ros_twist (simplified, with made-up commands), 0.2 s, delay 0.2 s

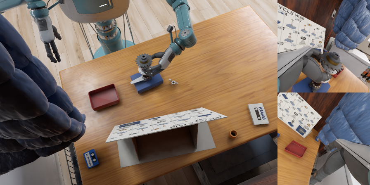R 502 -118 297, 0 0 -100, 100 0 0, 96, tips 15 -12 123, 21 106 124, 4 106 125. L 544 233 148, -15 -91 -38, -99 16 1, 37, tips 12 -20 124, 24 -71 125, 6 -73 125. Base. Camera 1124 234 988, -47 -5 -88, 9 99 -11

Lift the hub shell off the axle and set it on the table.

right_twist: {linear: {x: 0.000, y: 0.000, z: 0.000}, angular: {x: 0.00, y: 0.00, z: 0.00}}
right_gripper: {position: 0.096}
right_thumb: {thumb_x: 0.000, thumb_y: 0.000, thumb_z: 0.000}
right_index: {index_x: 0.000, index_y: 0.000, index_z: 0.000}
right_middle: {middle_x: 0.000, middle_y: 0.000, middle_z: 0.000}
left_twist: {linear: {x: 0.003, y: 0.002, z: 0.128}, angular: {x: 0.00, y: 0.00, z: 0.00}}
left_gripper: {position: 0.023}
left_thumb: {thumb_x: 0.008, thumb_y: -0.001, thumb_z: -0.005}
left_index: {index_x: 0.000, index_y: 0.000, index_z: 0.000}
left_middle: {middle_x: 0.000, middle_y: 0.000, middle_z: 0.000}
cmd_vel: {linear: {x: 0.000, y: 0.000}, angular: {z: 0.00}}
